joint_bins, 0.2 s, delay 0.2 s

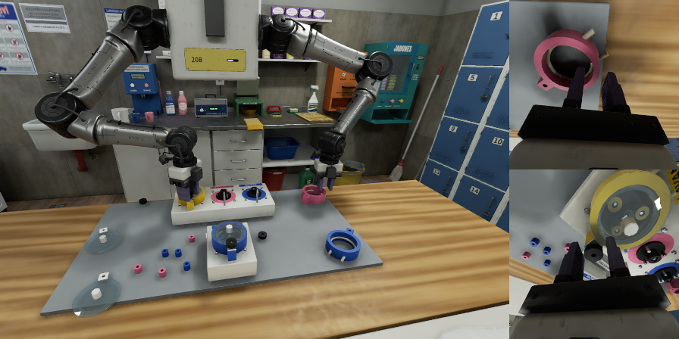R joints 42 36 -87 114 43 -83 23, 330 -113 118, 1 1 -100, -84 54 0, 36. L joints 45 71 -105 113 43 -47 54, 260 390 68, 0 0 -100, 16 99 0, 29. Torso joints 574. Base. Camera 1000 -37 504, -89 18 -42, 19 98 2

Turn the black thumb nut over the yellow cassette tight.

143 126 110 128 133 136 53 96 128 128 128 128 128 128 128 78 128 128 128 128
